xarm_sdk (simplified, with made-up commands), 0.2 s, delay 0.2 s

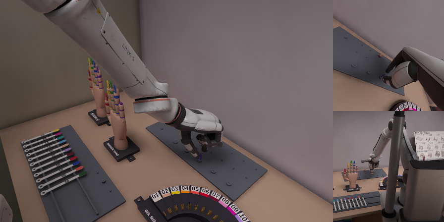R 693 227 61, 16 -9 -98, 98 13 15, 3, tips 21 49 177, 22 84 178, 9 62 106, -14 57 94, -30 55 84. Base. Camera 372 -213 548, 34 77 -54, 92 -40 2
arm.set_servo_cartesian([693.3, 227.3, 60.8, 171.1, 6.0, 96.4])
arm.set_gripper_position(18)
arm.move_thumb(21.0, 48.9, 176.8)
arm.move_index(22.4, 84.0, 178.0)
arm.move_middle(8.8, 62.2, 105.7)
arm.move_ring(-13.8, 57.4, 93.9)
arm.move_little(-30.5, 55.5, 84.5)
base.move(0.0, 0.0, 0.0)

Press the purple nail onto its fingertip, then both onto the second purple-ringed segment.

arm.set_servo_cartesian([693.4, 226.7, 47.7, 171.1, 6.0, 96.6])
arm.set_gripper_position(0)
arm.move_thumb(21.1, 52.9, 176.8)
arm.move_index(22.5, 82.0, 178.0)
arm.move_middle(8.7, 62.1, 105.8)
arm.move_little(-30.2, 55.6, 84.1)
base.move(0.0, -0.1, 0.0)
